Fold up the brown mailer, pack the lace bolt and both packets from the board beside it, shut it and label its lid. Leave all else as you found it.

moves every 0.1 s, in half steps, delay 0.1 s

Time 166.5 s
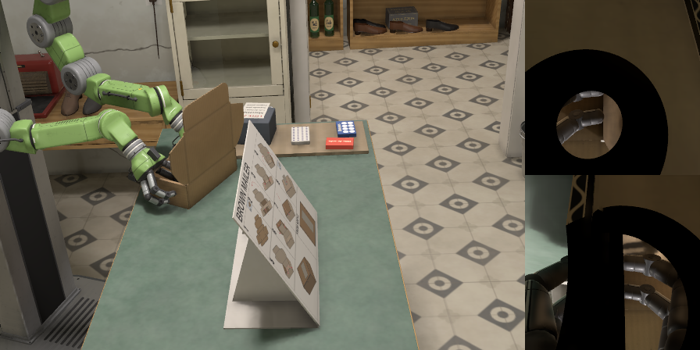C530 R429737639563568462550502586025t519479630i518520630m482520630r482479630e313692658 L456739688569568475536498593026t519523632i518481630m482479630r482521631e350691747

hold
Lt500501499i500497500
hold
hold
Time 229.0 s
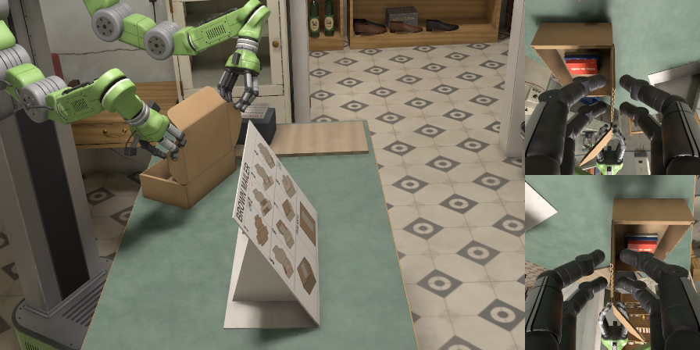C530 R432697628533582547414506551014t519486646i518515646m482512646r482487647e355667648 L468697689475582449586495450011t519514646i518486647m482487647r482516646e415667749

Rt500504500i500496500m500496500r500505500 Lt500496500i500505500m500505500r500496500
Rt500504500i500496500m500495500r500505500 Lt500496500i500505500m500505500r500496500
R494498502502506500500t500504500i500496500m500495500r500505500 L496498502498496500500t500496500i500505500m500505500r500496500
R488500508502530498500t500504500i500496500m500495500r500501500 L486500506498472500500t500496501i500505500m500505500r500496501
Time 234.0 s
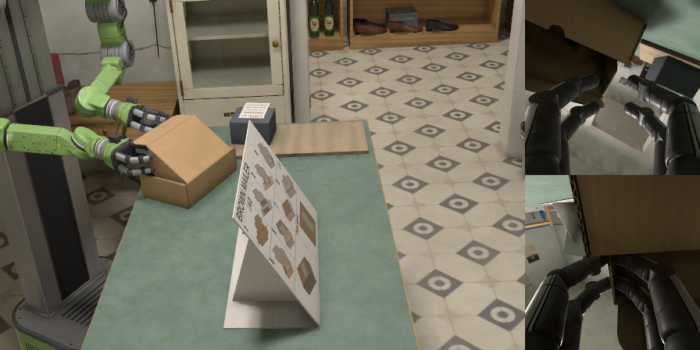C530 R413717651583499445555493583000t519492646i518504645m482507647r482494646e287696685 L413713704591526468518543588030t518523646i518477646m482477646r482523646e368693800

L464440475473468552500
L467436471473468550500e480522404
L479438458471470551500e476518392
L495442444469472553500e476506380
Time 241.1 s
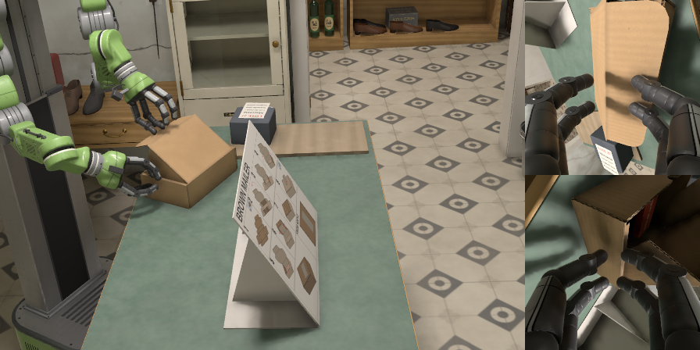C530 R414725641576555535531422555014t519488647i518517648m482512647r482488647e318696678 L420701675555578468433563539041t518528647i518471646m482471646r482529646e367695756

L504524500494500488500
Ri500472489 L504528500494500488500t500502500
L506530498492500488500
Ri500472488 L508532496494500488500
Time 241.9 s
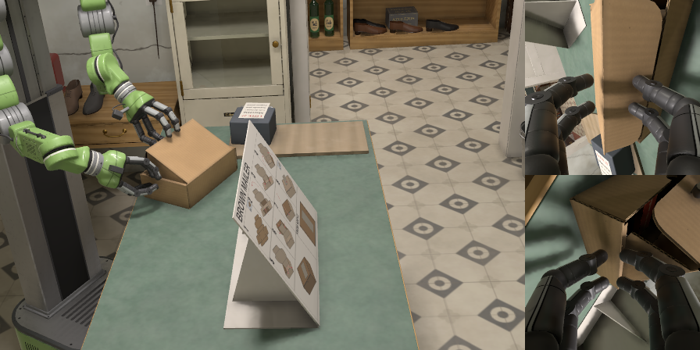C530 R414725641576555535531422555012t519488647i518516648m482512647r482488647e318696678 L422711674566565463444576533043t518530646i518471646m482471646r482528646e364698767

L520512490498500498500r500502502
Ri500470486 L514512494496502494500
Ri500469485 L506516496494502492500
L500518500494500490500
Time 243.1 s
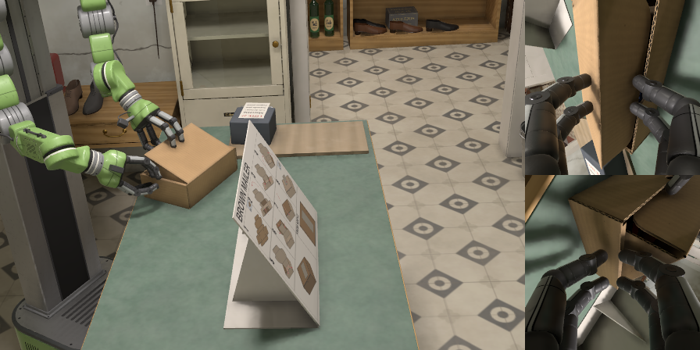C530 R414725641576555535531422555011t519488647i518515647m482512647r482488647e318696678 L423718674555577468434564538044t518530647i518469646m482469646r482530647e365698762

Ri500466482 L502512498525500542500t500493498i500508498m500509498r500491498
L500518498525500544500
L500522498525500542500i500506499m500506499r500496499
L502528498523500538500t500500501i500503500m500504500r500499500
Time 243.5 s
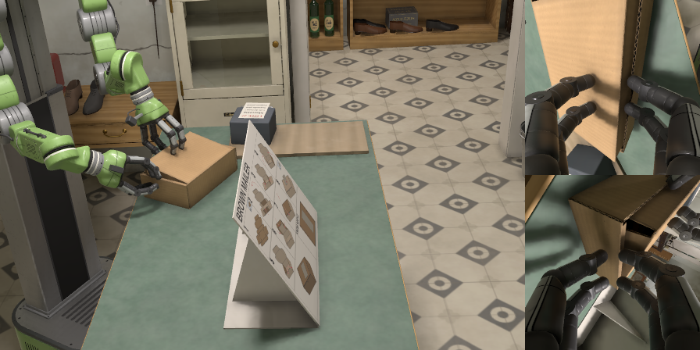C530 R414725641576555535531422555011t519488647i518515647m482512647r482488647e318696678 L422721674530594483419534547033t518523645i518473645m482473645r482522645e373693748

Ri500465481 L502532498521502534500t500500501i500503500r500500501
L502528500512502522500t500506501i500497501m500498501r500511503
Lt500506501i500496502m500497501r500515506
Li500495502m500496502r500519507
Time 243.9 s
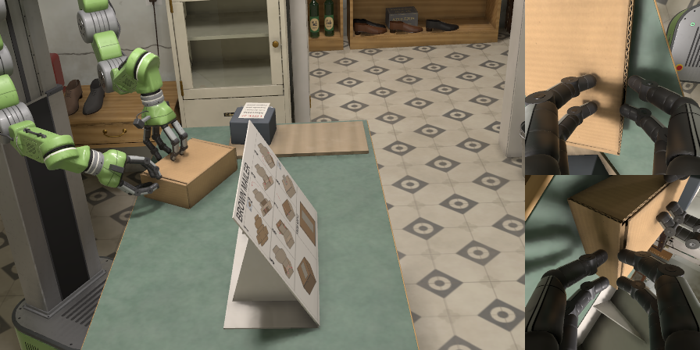C530 R414725641576555535531422555010t519488647i518514647m482512647r482488647e318696678 L421723675516598491415518550038t518528646i518473646m482473646r482517642e378689742

Ri500465481 Lr500521507
R496520500i500465480 L502516500t500497500i500501501m500502501r500510506
R496502500 L502498500t500495500i500505500m500505500r500507505e502504500
R496484500 L502474500t500495500r500506505e504498492
R496470498 L502446498t500497499i500506498m500506498r500501501
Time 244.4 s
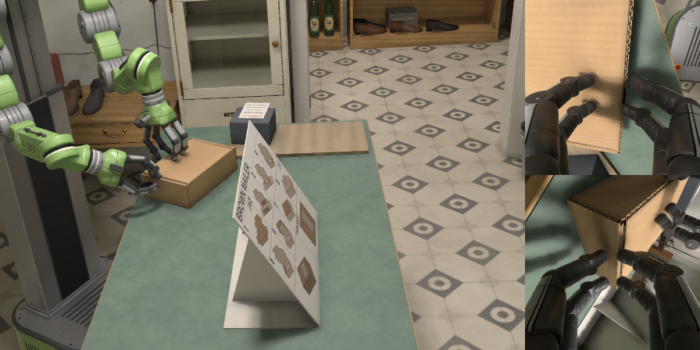C530 R414724642576555535532422555003t519487647i518506644m482512647r482488647e318696678 L422722675515599492415517550035t518525647i518474647m482474647r482520645e378689741

R498466496498498504500t500502499i500477484 L504430508496504498500t500491498i500514496m500514496r500488497
R508466488500488510500i500501501 L519444548482518492500t500499500i500501500m500501500r500501500
R518470478502480518500i500516508 L540462583468532487500m500497501
R525474472502478524500i500519509 L552472601462538483500i500494502r500507502
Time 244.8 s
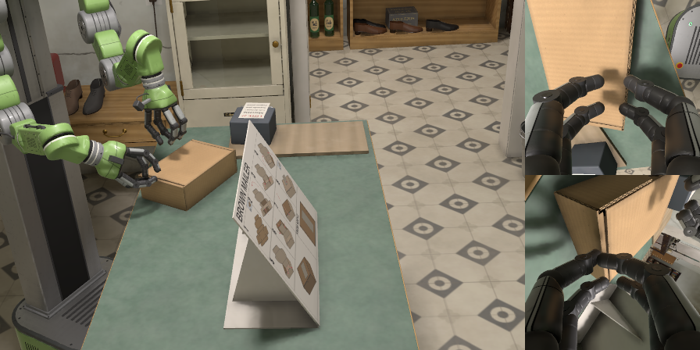C530 R415717639570560539533424556000t518483648i518493638m482512647r482488647e324693671 L425710680517597481421525556023t518520646i518482645m482482645r482518645e377691750

R527478470502478526500i500516507 L558474603462540483500
R525478468502478526500i500509503 L558478599462540483500
R523476466502476524500 L558482595462540483500
R521476466502476524500 L560488595462538481500
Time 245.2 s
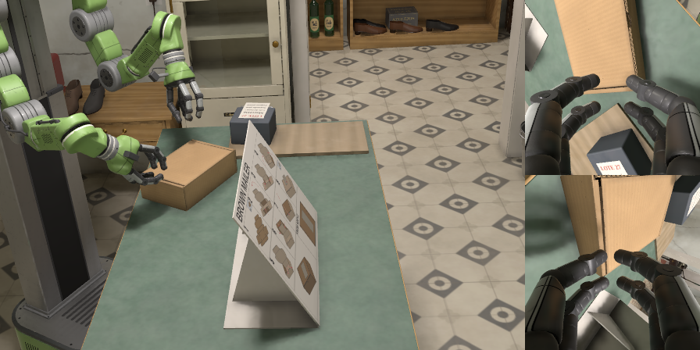C530 R420713632550570551537429560008t518487647i518511646m482512647r482488647e340682654 L438704701517584449444551565029t518523646i518477647m482478646r482523647e372696765

R519478472502480522500 L564494593464538481500
R512486486500488514500 L568500593464538483500
L570504593464538483500
L572504591462538483500
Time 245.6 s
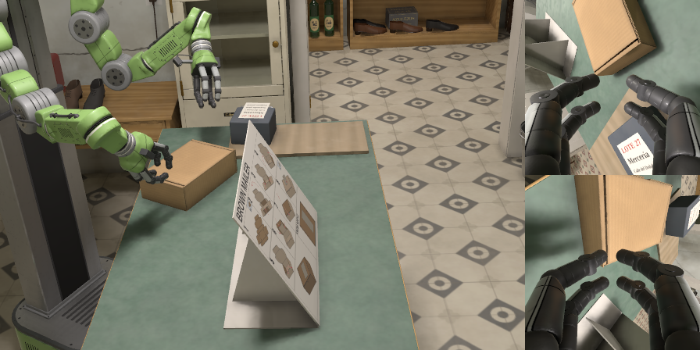C530 R423709627534574558538433564009t518487647i518512646m482512647r482488647e349674646 L452703720508564423471575559029t518523646i518477647m482478646r482523647e379696770

L572506587462538483500
R498498500 L571508581468534485500
L573512577474528486500
L575516569478524488500
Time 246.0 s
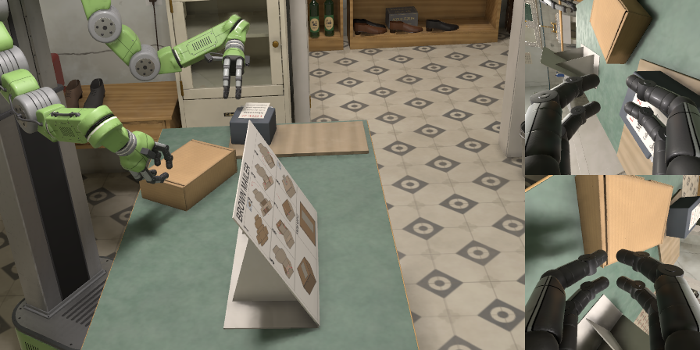C530 R423709627534575557538433564009t518487647i518512646m482512647r482488647e349674647 L467704738491540409495591541029t518523646i518477647m482478646r482523647e401689779

L571518561480522488500
L545510537488514492500
L512502514
hold
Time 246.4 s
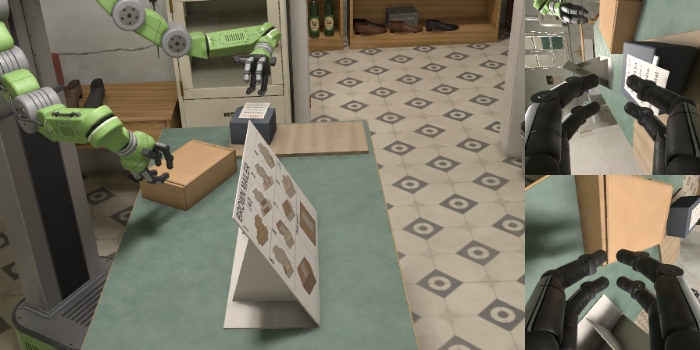C530 R424709628534575557538433564009t518487647i518512646m482512647r482488647e349674647 L480707749481528406505596528029t518523646i518477647m482478646r482523647e418677786

hold
hold
R498500500
L498500498
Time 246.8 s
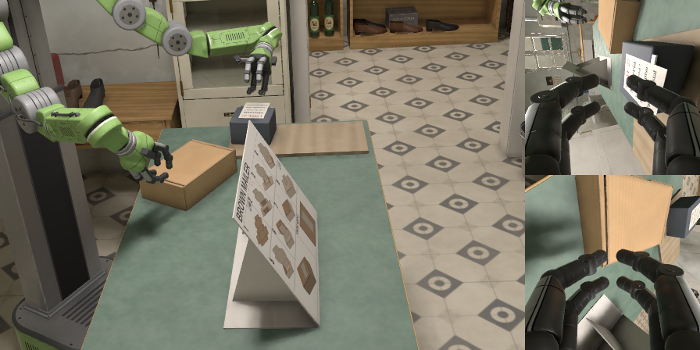C530 R423709627534574557538433564009t518487647i518512646m482512647r482488647e349674647 L479707749481530406506596529029t518523646i518477647m482478646r482523647e418678786

R498500500 L496498496
L492498496
hold
hold
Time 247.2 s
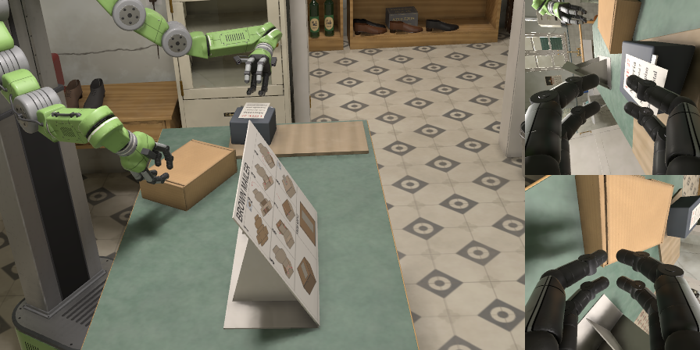C530 R424710627534575557538433564009t518487647i518512646m482512647r482488647e349674647 L479707748481530406506595529029t518523646i518477647m482478646r482523647e417678785

hold
L498498500
B499507501
B496519503
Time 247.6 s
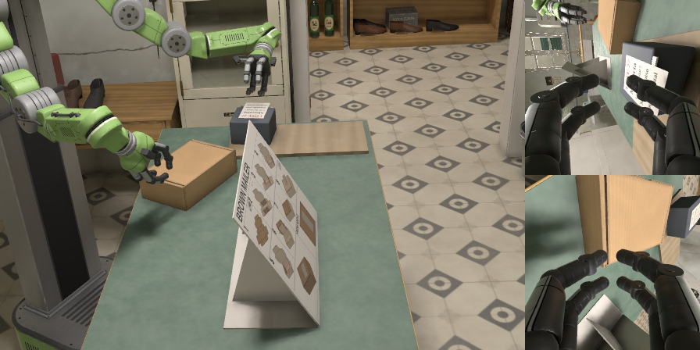C530 R423710627534574557538433564009t518487647i518512646m482512647r482488647e349674648 L479707748481530406506595529029t518523646i518477647m482478646r482523647e417678786

B493530505
B492534506
R502494514 B494529505
B497516503
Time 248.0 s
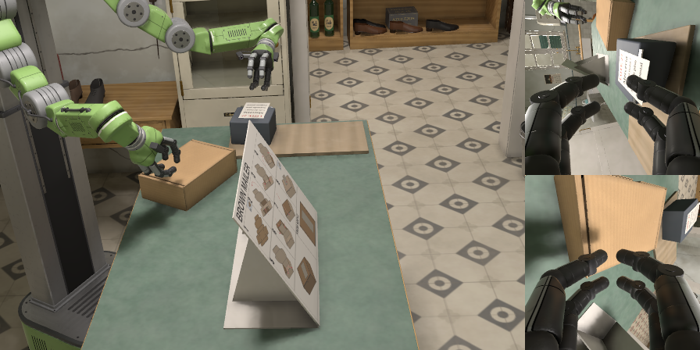C530 R429709642533575558537433565009t518487647i518512646m482512647r482488647e355674661 L483707763483530406505596529029t518523646i518477647m482478646r482523647e421678801

hold
hold
hold
hold
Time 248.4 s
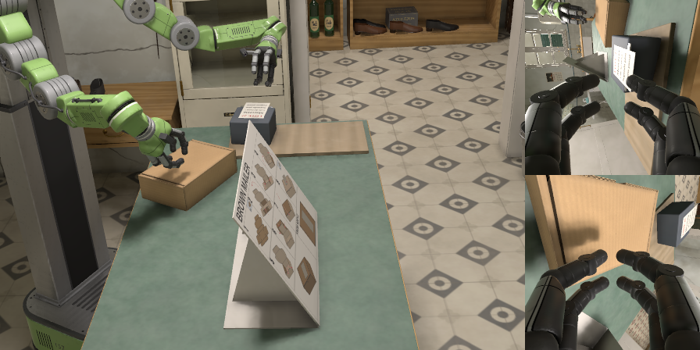C530 R430710643533574558537433564009t518487647i518512646m482512647r482488647e355674661 L484707764483530406505595530029t518523646i518477647m482478646r482523647e420679801

hold
hold
hold
hold
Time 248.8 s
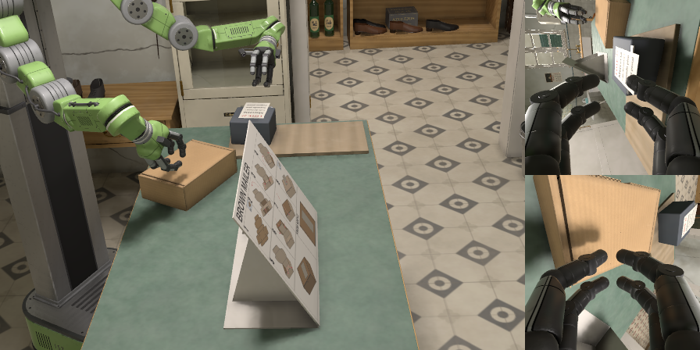C530 R430709644533575558537433565009t518487647i518512646m482512647r482488647e355674662 L484707766483529406505596529029t518523646i518477647m482478646r482523647e421678802

hold
L491532472498500500500t500499500i500502500m500501500r500498500
L489566454496498500500t500496500i500505500m500504500r500495500
L489570448496498500500r500495500
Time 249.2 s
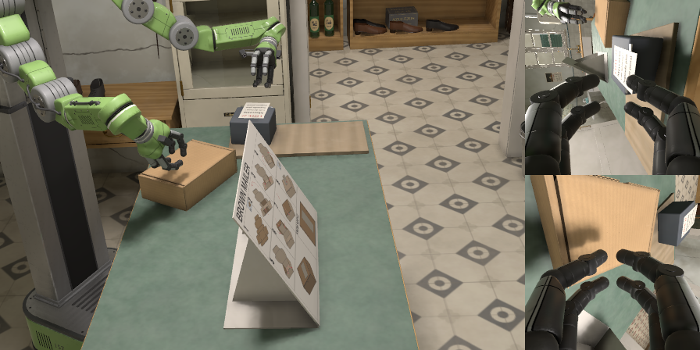C530 R430710643533574558537433565009t518487647i518512646m482512647r482488647e355674661 L483712762483528406505596528027t518522646i518478647m482478646r482522647e421680800

L489554446496498500500t500496500i500505500m500504500r500495500
L489532448496498500500t500496500i500505500m500504500r500495500
L489512454t500496500i500505500m500504500r500495500
L491500470t500496500i500505500m500504500r500495500
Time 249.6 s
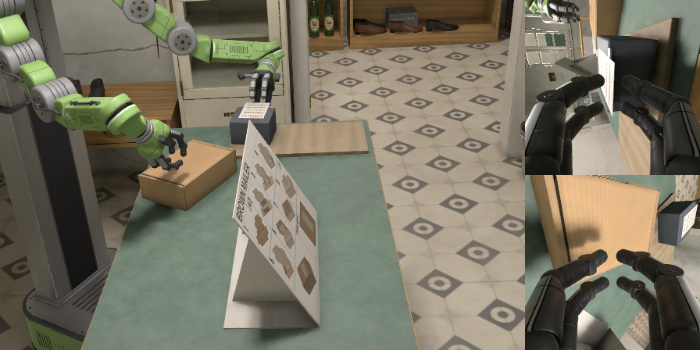C530 R431710644533575558537433565009t518487647i518512646m482512647r482488647e355674662 L482722750483525405504597525016t518516646i518485647m482483646r482516647e419682795

L494498484500500498500t500496500i500505500m500504500r500494500
Lt500496500i500505500m500504500r500494500
Lt500496500i500505500m500504500r500494500
Lt500496501i500505500m500504501r500494500
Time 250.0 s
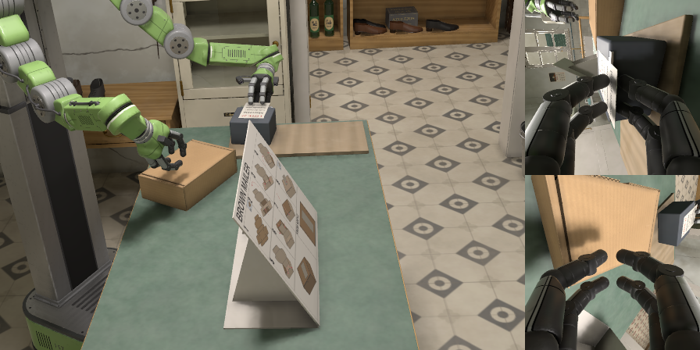C530 R430710643533574558537433565009t518487647i518512646m482512647r482488647e355674662 L481722747484525405505597525005t518511646i518490647m482488646r482509647e418683794

L498496500t500496501i500501500m500504501
L498486504t500495500m500505500
L498474508t500498499i500504499m500503499r500497499
L498464512504500500500t500496497i500509496m500507496r500491495
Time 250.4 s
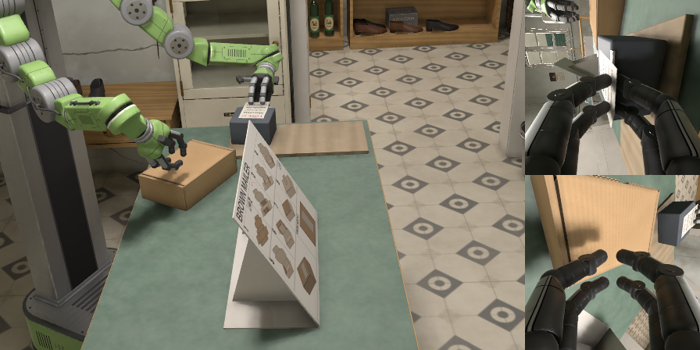C530 R430710643533574558537433565009t518487647i518512646m482512647r482488647e355674662 L481720748484525405504597525000t518507647i518491647m482492647r482507648e418683794

L500454518510500498500t500491495i500515493m500512493r500482491
L500446522510500498500t500489494i500517491m500515492r500482491
L498444522r500484493
L500442518i500516492m500515493
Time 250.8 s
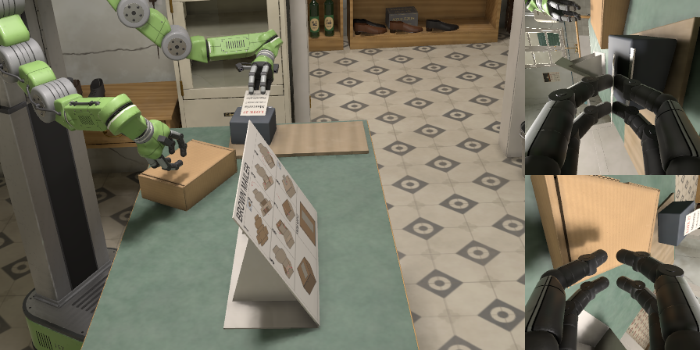C530 R430710644533574558537433565009t518487647i518512646m482512647r482488647e355674662 L482711752485531406505595531000t518506646i518494646m482493646r482505647e416684795

L500448512500502500500r500485493
L498470506
L498488502
hold
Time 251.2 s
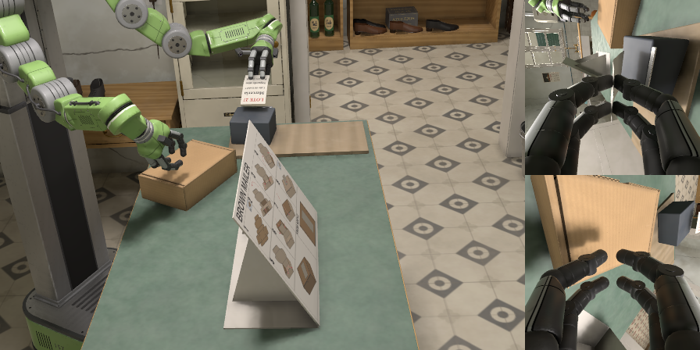C530 R430710643533574558537433565009t518487647i518512646m482512647r482488647e355674661 L482702754484532407505595531000t518506646i518495646m482494646r482505647e416683796

hold
hold
hold
L498498502
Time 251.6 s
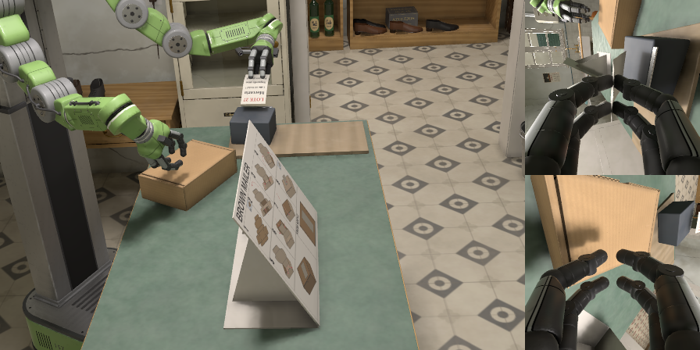C530 R430710644533575558537433565009t518487647i518512646m482512647r482488647e355674662 L482702754484531406505595531000t518506646i518495646m482494646r482505647e416683796

L498496504
hold
hold
hold
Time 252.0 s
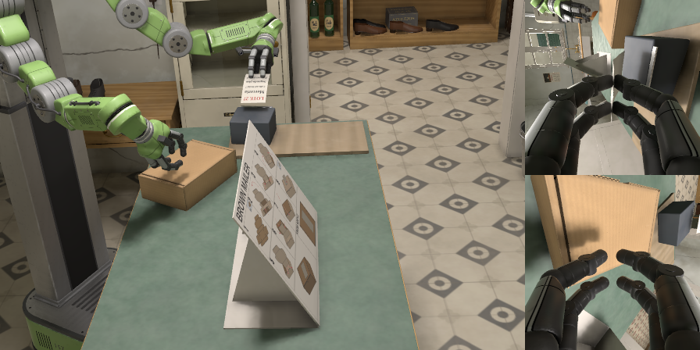C530 R430710643533574558537433565009t518487647i518512646m482512647r482488647e355674662 L482702754484531406505595531000t518506646i518495646m482493646r482505647e417682796

Rt500505500i500496500m500495500r500505500 L469498467500484500500
L441498433502470500500m500516492r500486493
Rt500505500i500495500m500495500r500505500 L429496421502466500500
Rt500505500i500495500m500495500r500505500 L429492419500464500500
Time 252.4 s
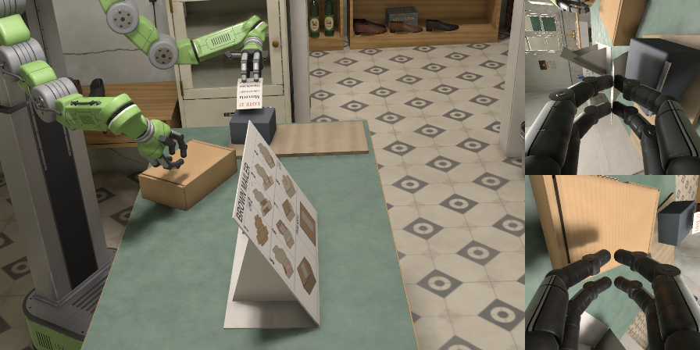C530 R430710644533575558537433565000t518492647i518509646m482508647r482492647e355674662 L473702743500533406499594533000t518506646i518495646m482494645r482505647e397693790

Ri500495500 L433494421500464500500
Rt500507497i500491496m500490496r500510496 L435496421500466502500
Rt500510495i500486493m500486493r500514493 L435498421500466502500
Rt500505498i500494497m500493497r500507497 L435498421500464500500
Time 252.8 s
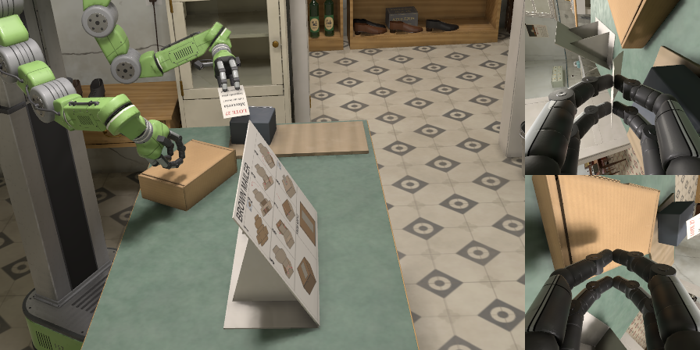C530 R430710643533574558537433565000t518495647i518506647m482506647r482494647e355674661 L460701726525535410490594533000t518506646i518495646m482494645r482505647e369698785

L437500425500464500500
Rt500503499i500495498m500494498 L441500429500466500500
Rt500503498r500506497 L451500441500472500500
Rm500494497 L463502455500478500500i500516492r500487494
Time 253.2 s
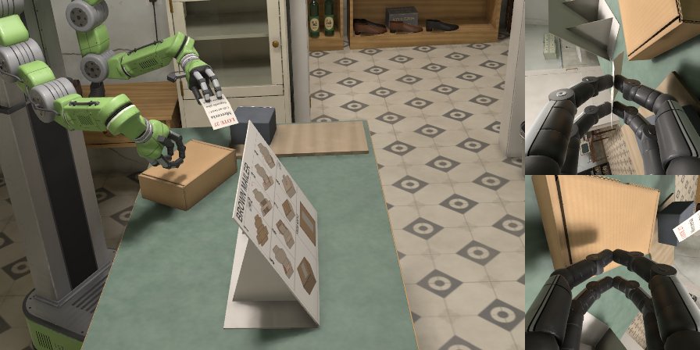C530 R430710643533574558537433565000t518494647i518507647m482506647r482494647e355674661 L448701711546536419481593531000t518506646i518495646m482494645r482505647e351697792

L471502463500482500500
L471502463500482500500
Ri500495498m500495498r500505498 L469502463500482500500
L469502463500484498500
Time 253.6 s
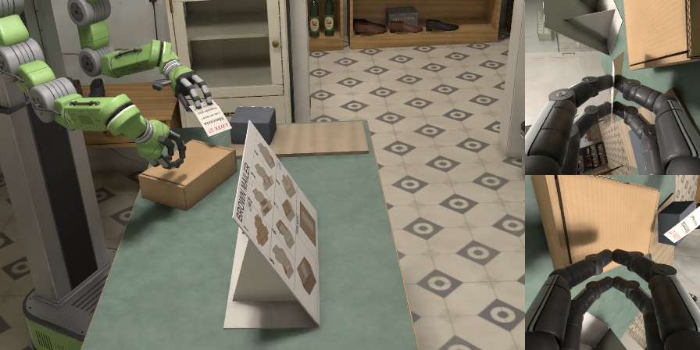C530 R430710643533574558537433565000t518494646i518507647m482506647r482494647e355674661 L443702702557537426477593529000t518506646i518495646m482494645r482505647e351695799

L469502463500484498500
R498498502 L471500463500482500500
L473500462500482500500
Ri500496498 L473502464500482500500
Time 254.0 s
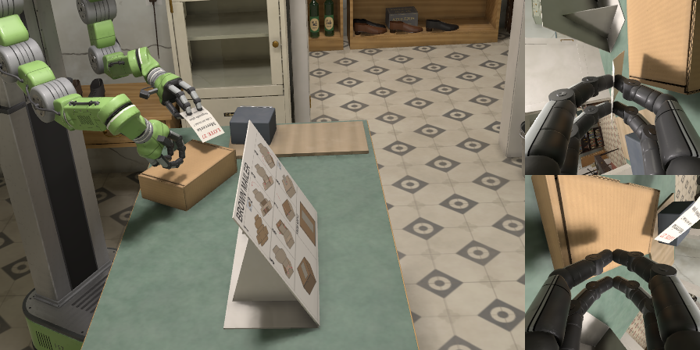C530 R430710643533574558537433565000t518494646i518507647m482506647r482494647e355674661 L437702694566536434474593526000t518506646i518495646m482494645r482505647e358696801

L473504464500482502500
R498502500t500503498m500496497 L473502462500482502500
R492528494496504502500r500504497 L467506453502478500500
R488552488494510504500 L461512443502476500500
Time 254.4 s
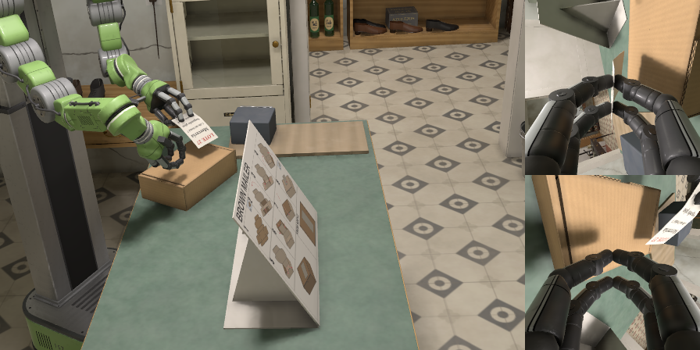C530 R430712643533575557538434565000t518494646i518507646m482507646r482494646e355675662 L431704685575537445470593522000t518506646i518495646m482494645r482505647e365698792

R492552492r500504498 L459526433500484500500
R496538498 L463542431
R498528502t500502499 L477548456
R498522504 L492544488500500502500
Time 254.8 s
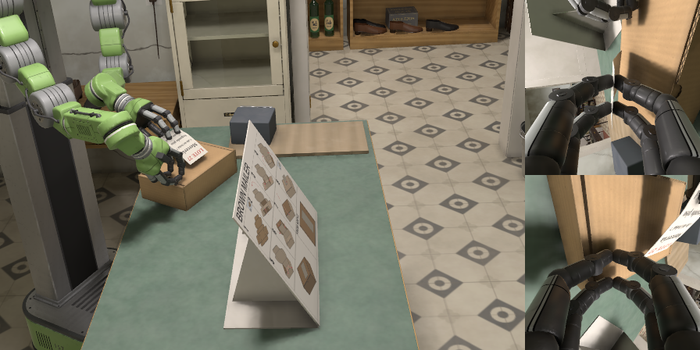C530 R429722641534576555541435564000t519495646i518507646m482507646r482494646e354678662 L424712672579537451469593520000t518506646i518495646m482494645r482505647e368699779

R500512506 L498538504
R500510506t500510495i500483491m500482491r500515492 L502532506
Rt500519490i500470482m500470482r500527483 L502524504
Rt500523486i500465476m500464476r500532477 L502516500
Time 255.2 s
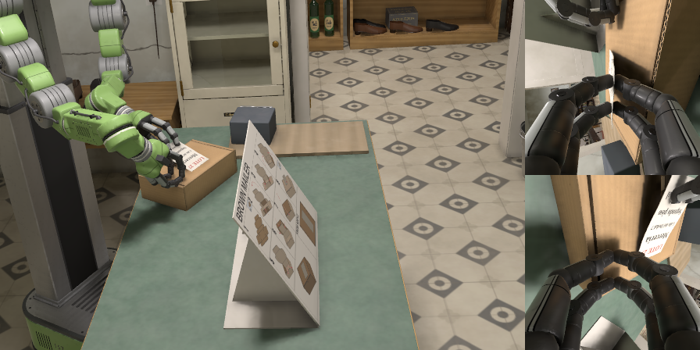C530 R429722641535577554541436565000t519497645i518507646m482507646r482497645e354678662 L423719672579537451469593520000t518506646i518495646m482494645r482505647e368699780

Rr500531478 L500506500r500488495
hold
Ri500465477
hold
Rr500531479 L502500502t500492497i500513494m500513494r500491496
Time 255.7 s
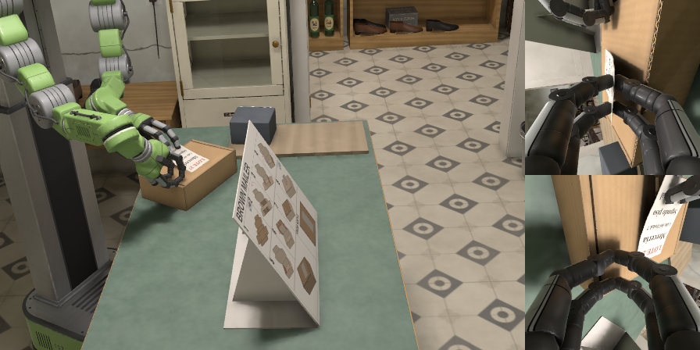C530 R429723641535577554541436565000t519497645i518507646m482507646r482498644e353678662 L423720672579537451469593520000t518506646i518495646m482494645r482505647e368699780

Rt500523487m500463477 L504494500500500502500t500497499i500504498m500504498r500497499
L508490498502500504500t500501500i500499500m500499500r500501500
Rr500531478 L510486496504500508500t500501500i500499500r500501500
Rt500522486i500464476m500462475 L510486498506500512500t500502500i500498500m500498500r500502500
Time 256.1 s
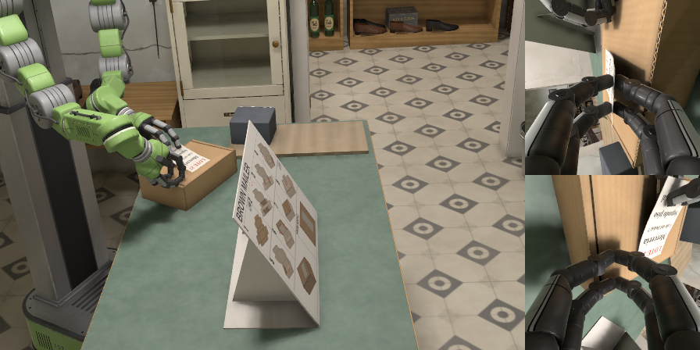C530 R429723641535577554541436565000t519498645i518507646m482507647r482498645e353678662 L424718671578540451467592522000t518507646i518494646m482493646r482506648e368699778

L512488496514500522500t500503500i500498500m500498500r500502500
L514490494521500536500t500506500i500494500m500494500r500507500
L516494492529500545500t500513500i500488501m500488501r500516499e525484430
L516500492533500553500t500517500i500486501m500487501r500520498e536476411
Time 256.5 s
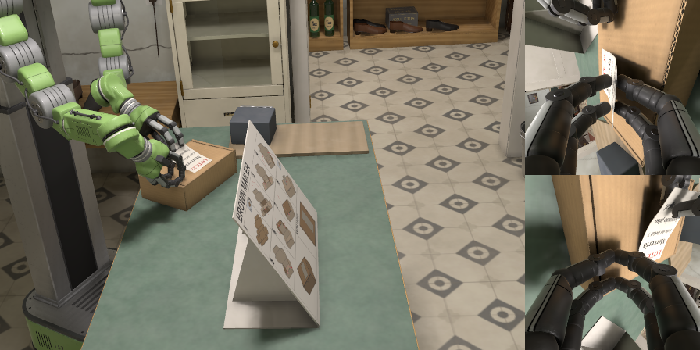C530 R429723641535577554541436565000t519498645i518507646m482507647r482498645e353678662 L427717670568560457449580532007t518512646i518490646m482489646r482511647e371696768

L516502490535500557500t500516500r500518498e548464399
L516502490537500559500t500511499r500512498
L516506494539500559500r500506499
L514508494539500559500t500495499i500511497m500510497r500493499
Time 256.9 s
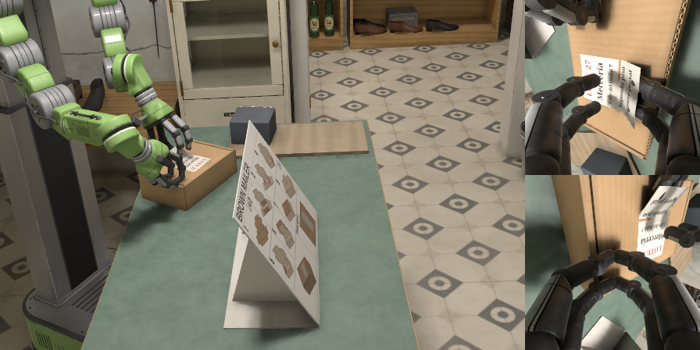C530 R429723641535577554541436565000t519498645i518507646m482507647r482498645e353679663 L429719668535591478423542549037t518531646i518477647m482478647r482530645e383686747

L512508496535498555500t500482497i500524491m500523492r500477495
L510510498531498549500t500473492i500534483m500533484r500465488
L506514498527498542500t500478492i500526485m500526486r500470488
L506512500521498534500t500509504i500477508m500478507r500513506
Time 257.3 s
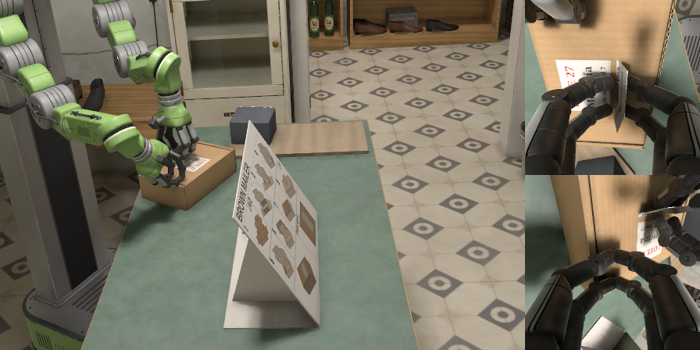C530 R429723641535577553541436565000t519498645i518507646m482507647r482498645e353679663 L430721668498600502416497554000t518512641i518500638m482499639r482511640e397670731

L504514502512500524500t500514506i500471510m500472509r500517508
L500516504506500512500t500515506i500468509m500470508r500520508
L496518506502500506500t500504502i500489502m500490502r500520508
Lr500516505
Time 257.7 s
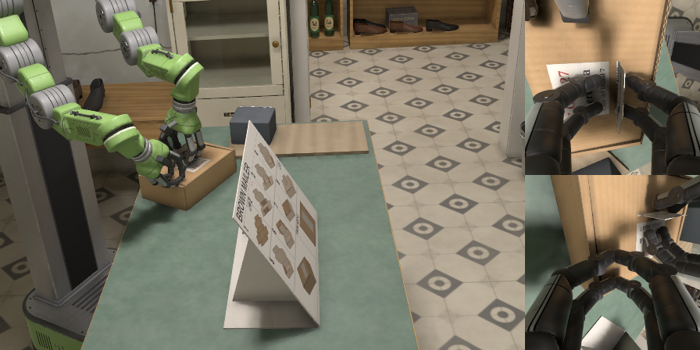C530 R429723641535577553541436565000t519498645i518507646m482507647r482498645e353679663 L431722667483598511417480552031t518526648i518479646m482478646r482524647e402663727

Rt500516490i500471483m500470482r500524485 Lt500496499m500496502r500508502
Rt500510494i500481490m500479489r500515491 Lt500496499i500494503r500495499
Rt500502498i500491496m500490495r500505497 Lt500501499i500489503m500490503r500495498
Rt500499499i500496498m500495497r500500499 L494518508t500508499i500481502m500483502r500501497
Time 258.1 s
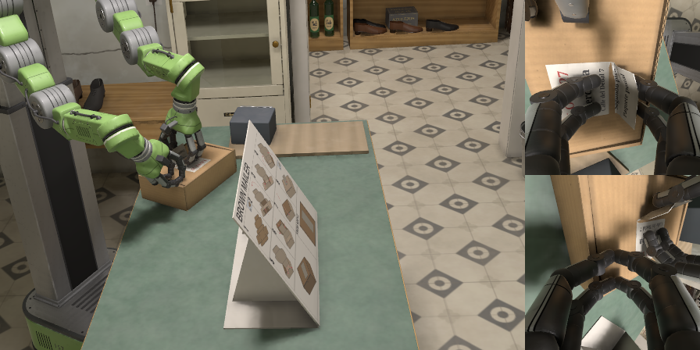C530 R429723641535577554541436565000t519497645i518507646m482508647r482498645e353679663 L431722667483598510417480553027t518523647i518480645m482479645r482530649e402663727

Rm500495497r500500499 L490518510t500515500i500472501m500474502r500510498
Rt500510495i500484492m500481491r500513493 L488516510t500516500i500464500m500466501r500514499
Rt500519489i500471482m500468481r500525484 L490516510i500464499m500465500r500511500
Rt500524486i500466477m500463476r500531479 L492518510i500466499m500466500
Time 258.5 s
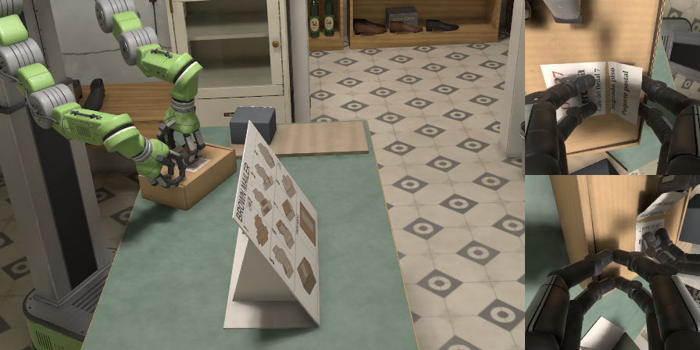C530 R429723641535577554541436565000t519495645i518506646m482508646r482497644e354678662 L429721668484598510417481553057t518540646i518466645m482468645r482539646e401664728

L492520510i500471499m500470499
Rr500530479 L492520512m500472499
Ri500466477m500463476 L492522512m500477499
Rr500530479 L492522512i500484500
